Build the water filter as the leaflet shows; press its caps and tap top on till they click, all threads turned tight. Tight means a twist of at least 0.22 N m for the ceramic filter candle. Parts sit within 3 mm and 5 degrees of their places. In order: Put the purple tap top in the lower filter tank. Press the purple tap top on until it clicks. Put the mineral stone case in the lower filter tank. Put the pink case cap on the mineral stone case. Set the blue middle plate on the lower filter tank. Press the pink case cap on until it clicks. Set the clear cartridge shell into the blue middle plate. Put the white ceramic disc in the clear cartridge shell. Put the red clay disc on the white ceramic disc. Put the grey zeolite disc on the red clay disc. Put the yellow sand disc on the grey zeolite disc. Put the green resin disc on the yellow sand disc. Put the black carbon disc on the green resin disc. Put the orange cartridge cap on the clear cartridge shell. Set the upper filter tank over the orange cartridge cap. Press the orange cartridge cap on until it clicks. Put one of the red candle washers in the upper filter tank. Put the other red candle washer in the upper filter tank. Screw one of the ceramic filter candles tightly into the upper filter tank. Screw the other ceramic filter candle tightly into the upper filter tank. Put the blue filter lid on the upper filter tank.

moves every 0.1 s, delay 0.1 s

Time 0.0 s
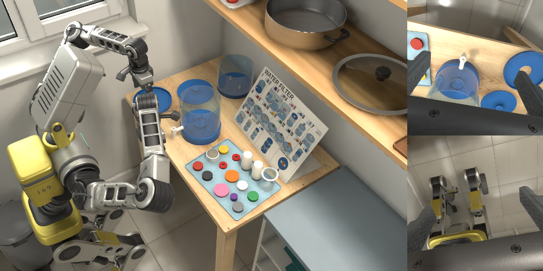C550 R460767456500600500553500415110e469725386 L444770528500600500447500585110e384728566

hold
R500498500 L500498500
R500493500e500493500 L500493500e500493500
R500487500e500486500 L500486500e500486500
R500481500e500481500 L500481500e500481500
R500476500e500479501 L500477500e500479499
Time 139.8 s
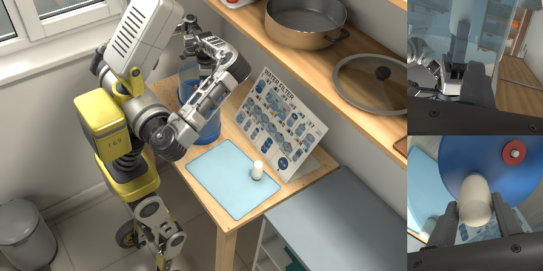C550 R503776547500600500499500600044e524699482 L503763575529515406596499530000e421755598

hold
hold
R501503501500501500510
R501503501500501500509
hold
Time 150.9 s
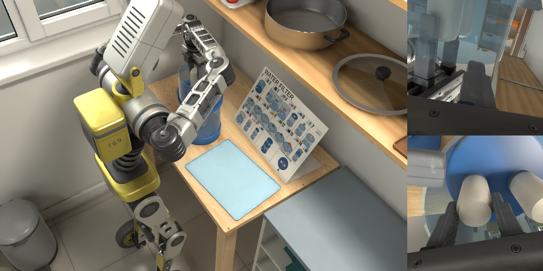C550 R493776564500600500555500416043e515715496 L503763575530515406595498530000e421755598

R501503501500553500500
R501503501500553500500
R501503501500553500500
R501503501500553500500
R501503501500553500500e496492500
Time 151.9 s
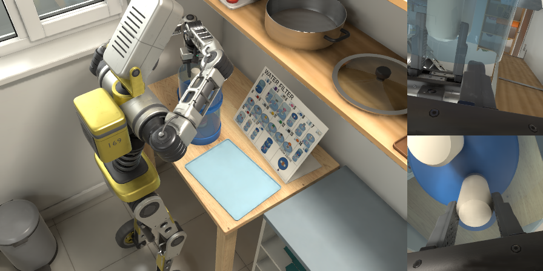C550 R493776564500600500401500486043e512708496 L503763575530515406595498530000e421755598

R501503501500553500500
R501503501500553500500e498498501
R501503501500553500500e500501501
R501503501500553500500e500502502
R500503501500551500500
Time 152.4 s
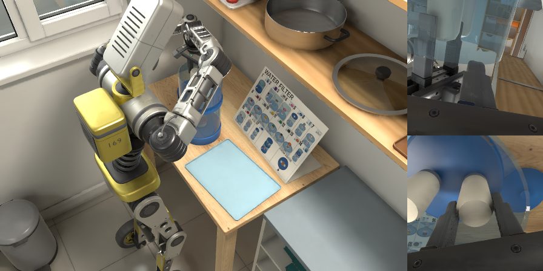C550 R493776564500600500435500576043e511706496 L503763575530515406595498530000e421755598

R500503501500543500500e500502501
R500503501500532500500
R501503501500521500500
R501503500500513500500
hold
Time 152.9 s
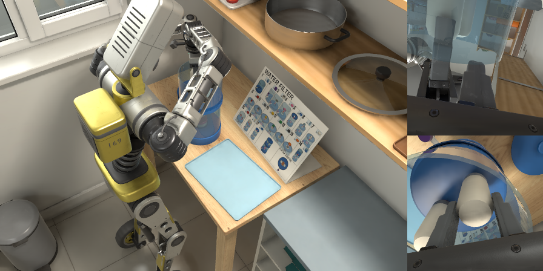C550 R493776564500600500498500600043e510706496 L503763575530515406595498530000e421755598

R501503500499504500500
hold
hold
R501502501500501500490 L500495502503500503500
R500501501500500500500 L498484507505500503500
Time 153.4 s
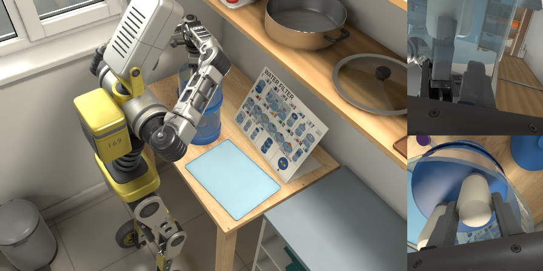C550 R493776564500600500503500600043e510706496 L503763575530515406595498530000e421755598

L493483524510500503500
L488498540516500506540
R499500500500498500500 L487520544521500507540e507481504
R499500499500497500500 L489540539524501507540e504487501
R499500499 L490552531526501508517e502494501
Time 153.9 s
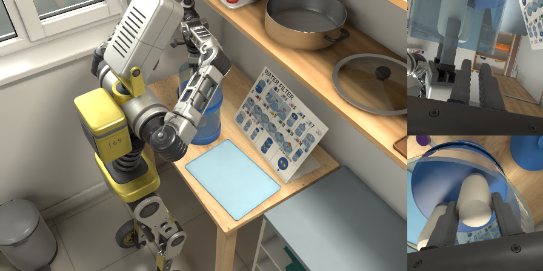C550 R493776564500600500502500600043e510705496 L499762589527540412595500530028e423747600

L492557525527500509500e497499500
L493559521528500509500e495502500
R500501500500500500510 L494560518529500509500e494503500
R500501500500500500509 L495560517528500508500e496504500
L496558517527500508500
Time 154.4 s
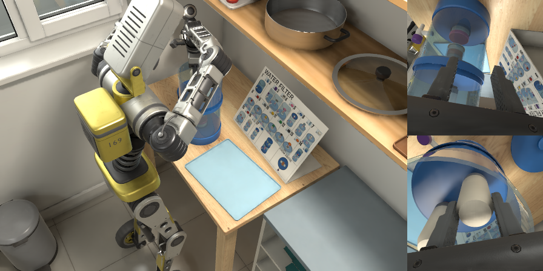C550 R493776564500600500501500600053e511705496 L495793603517582445596500529045e422746600

L496557518526500508500
R500498500 L495555518525500508500
R500488500 L495550518521500506500
R500476500 L496543517517500505500
R500464499500501500500 L497532513512499503500
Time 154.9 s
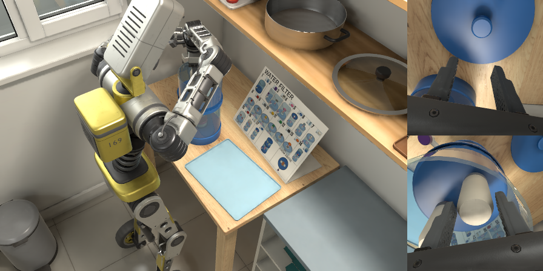C550 R493774564500600500501500600052e510704495 L492824613503599488596500529045e424752599

R502457495500504501500 L498520509507500502500
R508460484500512503500 L499509505503500501500
R515468473500519505500 L500503501
R520478465501524507500
R522486461502527508500
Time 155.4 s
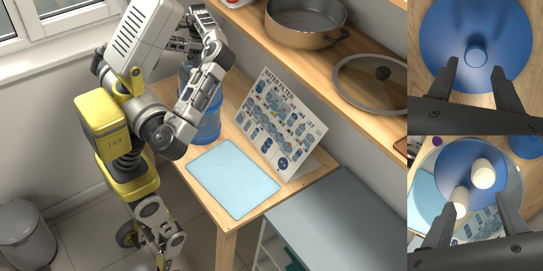C550 R497754557496600501518499598052e514693486 L492834617500600500596500529045e427755597

R524492460502529507500
R525495461503529507500
R525497461504528506500
R525498462504526505500
R523498466503522504500
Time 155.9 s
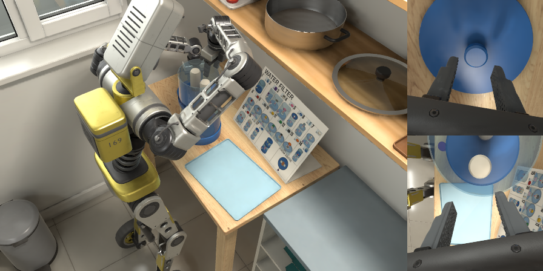C550 R510749536487598513566499575052e529685458 L492834617500600500596500529045e427755597

R520498471503516503500
R514498479502510502500
R509499487501506501500
R505500494500503500500
hold
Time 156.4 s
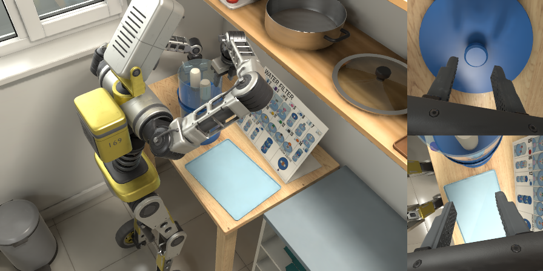C550 R519748521486597522584500554052e533684438 L492834617500600500596500529045e427755597

R500500500
hold
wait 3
R500500499
hold
hold
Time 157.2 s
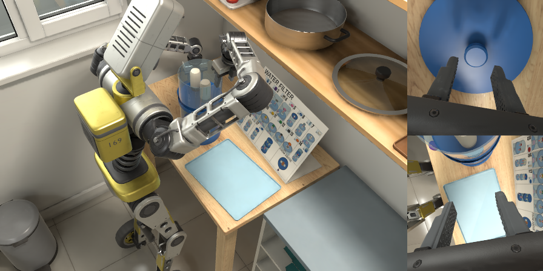C550 R519748521487597522585500553052e533684438 L492834617500600500596500529045e427755597

hold
L500511501
L500523502
L500527501
L500524500
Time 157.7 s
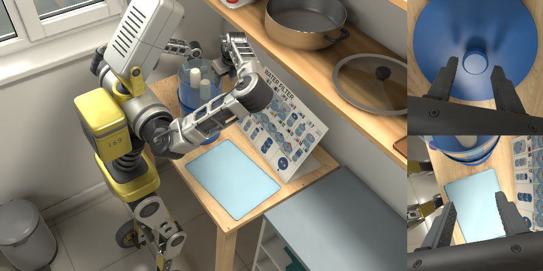C550 R519748521487597522585500553052e533684438 L492841618500600500596500529045e428757596

L500514500
hold
hold
hold
L500500500500500500460
L500500500500500500460
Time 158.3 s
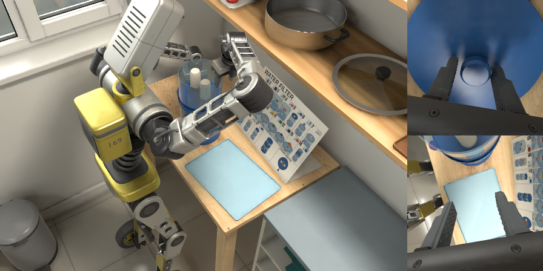C550 R519748521487597522585500553052e533684438 L492846618500600500596500529045e430761594

L500500500500500500465
hold
L499493500e498493504
L498480500
L495466499
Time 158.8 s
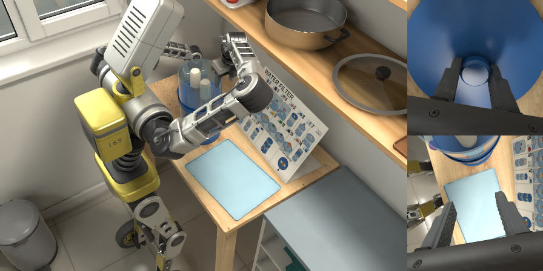C550 R519748521486597522585500553052e533684438 L491843618500600500596500529035e430760595

L489455497
L485450495
L483450493
L483450492
L484450492
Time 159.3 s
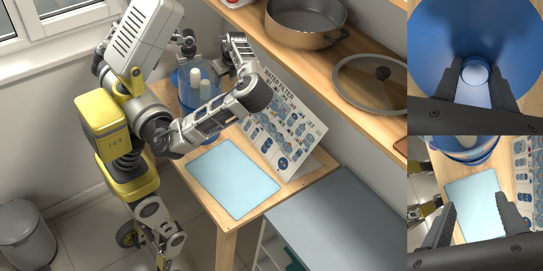C550 R519748521486597522585500553052e533684438 L484818615500600500596500529035e417748600

L484450491
L484450490e479480501
L485450488e481481500
L486450487e484485499
L487450486e488487499
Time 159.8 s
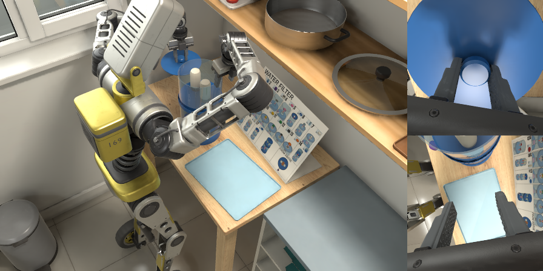C550 R519748521486597522585500553052e533684438 L475791609500600501596499529035e404738601

L489451484e492485500
L491451482
L494451479
L498453475
L503456471
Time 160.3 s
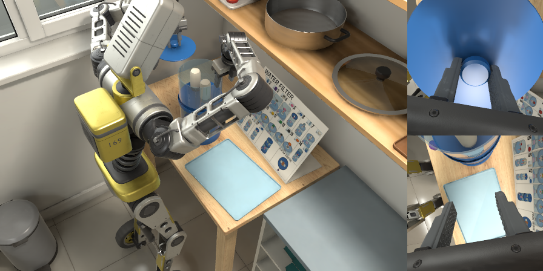C550 R519748521487597522585500553052e533684438 L470764599500600500596500530035e401731601

L511463467e523482502
L519472462e526475501
L526483459e531471498
L531495459e535479497
L533505460e539489496
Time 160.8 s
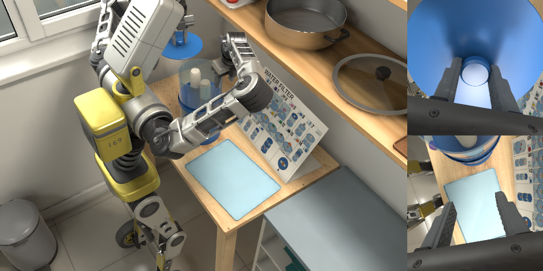C550 R519748521487597522585500553052e533684438 L479748579500600501596500529035e413719601

L533512461
L530515464
L526515467
L519513472
L512509480
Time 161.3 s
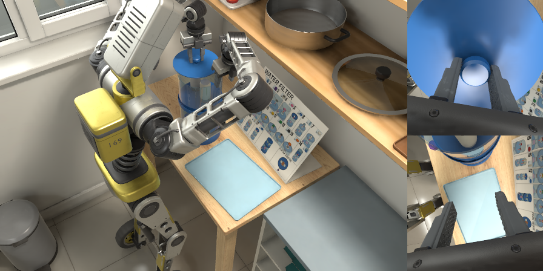C550 R519748521487597522585500553052e533684438 L495755559499600500596500529035e435716598

L507505489
hold
hold
hold
hold
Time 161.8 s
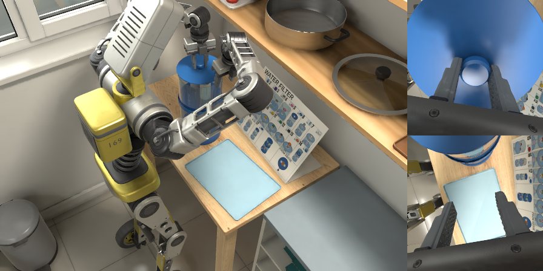C550 R519748521487597522585500553052e533684438 L498757555500600500596500529035e441717596

L500506500
L500512500
L500513500
L500510500
L500505500
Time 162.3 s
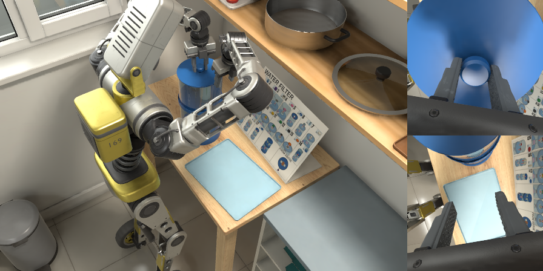C550 R519748521487597522585500553052e533684438 L498762555500600500596500529035e440719596

hold
hold
L500500500500500500510
L500500500500500500509
hold
hold
